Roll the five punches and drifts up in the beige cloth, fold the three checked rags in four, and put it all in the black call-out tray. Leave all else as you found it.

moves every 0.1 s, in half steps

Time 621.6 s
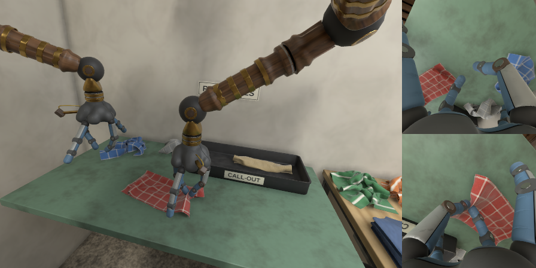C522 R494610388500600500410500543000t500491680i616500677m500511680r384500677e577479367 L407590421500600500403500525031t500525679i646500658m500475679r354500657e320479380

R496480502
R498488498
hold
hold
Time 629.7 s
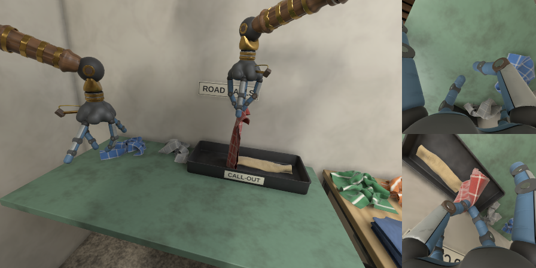C522 R542550448501600500403501526000t500491680i616500677m500511680r384500677e589450359 L407590421500600500403500525031t500525679i646500658m500475679r354500657e320479380

hold
hold
R502496496
hold
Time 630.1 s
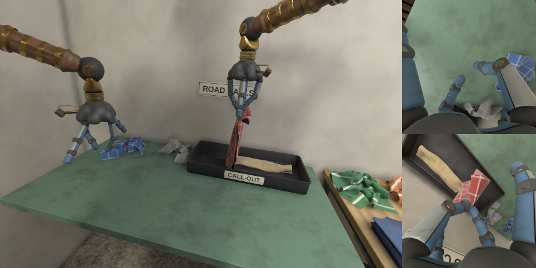C522 R542549448501600500403501526000t500491680i616500677m500511680r384500677e590450359 L407590421500600500403500525031t500525679i646500658m500475679r354500657e320479380

hold
hold
hold
hold
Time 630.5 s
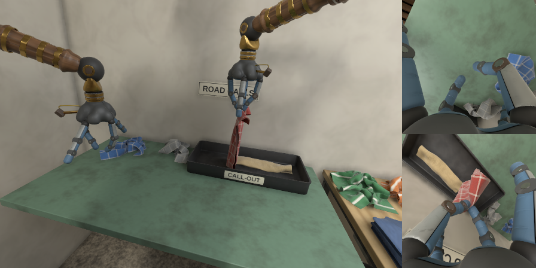C522 R542549448501600500403501526000t500491680i616500677m500511680r384500677e590450359 L407590421500600500403500525031t500525679i646500658m500475679r354500657e320479380

hold
hold
hold
hold
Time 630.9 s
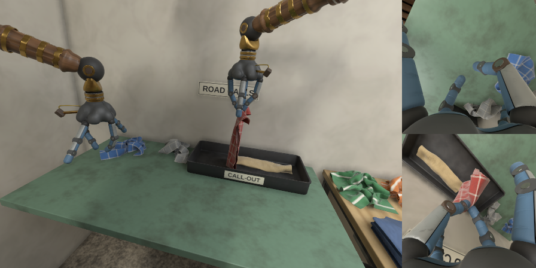C522 R542549448501600500403501526000t500491680i616500677m500511680r384500677e590450359 L407590421500600500403500525031t500525679i646500658m500475679r354500657e320479380

hold
hold
hold
hold
